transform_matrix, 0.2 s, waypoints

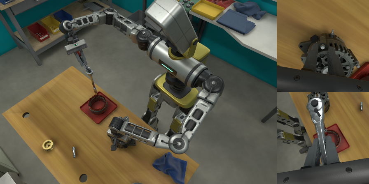R 367 -387 378, 11 64 -76, 99 -17 -1, 13. L 462 20 142, 0 -1 -100, 39 -92 1, 20. Base. Camera 656 381 1176, -39 -43 -82, -74 68 0
right matrix: 0.135 0.985 0.107 0.367 0.750 -0.172 0.639 -0.387 0.648 -0.006 -0.762 0.378; gripper: 0.013
left matrix: 0.919 0.395 0.000 0.462 0.395 -0.919 -0.007 0.020 -0.002 0.006 -1.000 0.142; gripper: 0.020
base: 0.000 0.000 0.000

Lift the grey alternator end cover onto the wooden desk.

right matrix: 0.134 0.985 0.108 0.367 0.748 -0.172 0.641 -0.387 0.650 -0.006 -0.760 0.380; gripper: 0.000
left matrix: 0.672 0.740 -0.005 0.462 0.740 -0.672 -0.002 0.020 -0.004 -0.002 -1.000 0.142
